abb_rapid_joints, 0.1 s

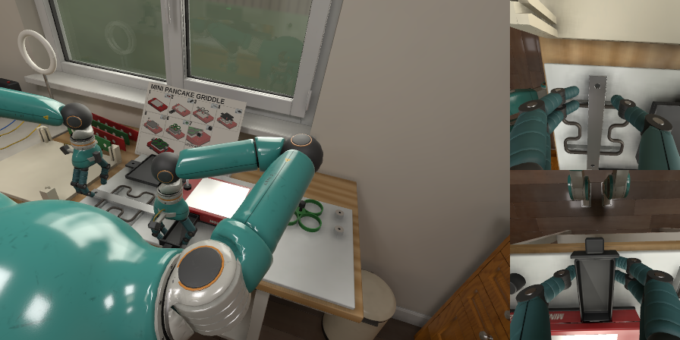R joints 124 47 -86 132 95 -77 20, 320 -31 43, 2 1 -100, -1 100 1, 49, tips 0 -33 145, 12 33 146, -12 33 146. L joints 131 94 -106 128 -79 75 56, 403 285 63, -1 0 -100, 100 -2 -1, 46, tips 0 32 146, 12 -31 146, -12 -31 146. Torso joints 385. Base. Camera -126 -317 636, 81 16 -56, 26 -96 11
T_ROB_R: MoveAbsJ [123.9,47.3,-85.6,132.3,95.0,-76.8,20.2], vmax, fine, tool0;
T_ROB_R: g_MoveTo 48.6;
T_ROB_R: Set_thumb [0.0,-32.8,145.0];
T_ROB_R: Set_index [11.5,33.2,146.4];
T_ROB_R: Set_middle [-11.5,32.5,146.4];
T_ROB_L: MoveAbsJ [131.4,94.3,-106.1,128.3,-78.5,74.9,55.6], vmax, fine, tool0;
T_ROB_L: g_MoveTo 45.7;
T_ROB_L: Set_thumb [0.0,32.1,145.5];
T_ROB_L: Set_index [11.5,-30.7,146.4];
T_ROB_L: Set_middle [-11.5,-30.7,146.4];
Set_torso [385.3];
Set_base [0.0,0.0,0.0];

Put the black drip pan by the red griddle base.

T_ROB_R: MoveAbsJ [123.7,47.5,-85.6,131.5,95.0,-76.9,19.1], vmax, fine, tool0;
T_ROB_R: g_MoveTo 33.6;
T_ROB_R: Set_thumb [0.0,-11.1,139.0];
T_ROB_R: Set_index [11.5,16.0,142.8];
T_ROB_R: Set_middle [-11.5,14.7,142.4];
T_ROB_L: g_MoveTo 45.6;
T_ROB_L: Set_thumb [0.0,31.7,145.6];
T_ROB_L: Set_index [11.5,-31.1,146.5];
T_ROB_L: Set_middle [-11.5,-31.1,146.5];
Set_base [-0.2,-0.2,0.0];
